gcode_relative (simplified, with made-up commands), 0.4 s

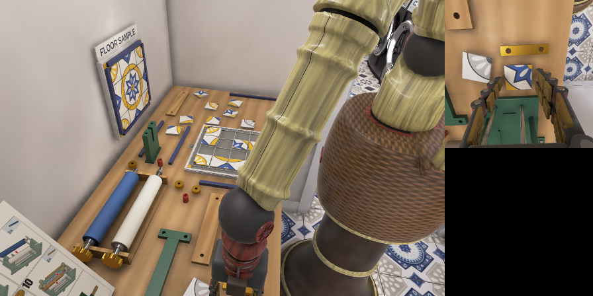R 327 546 43, -1 4 -100, -99 -16 0, 62. Base. Camera 283 794 646, 25 -75 -62, -94 -34 3

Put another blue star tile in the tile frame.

G91 G1 X0.2 Y0.7 Z-7.6
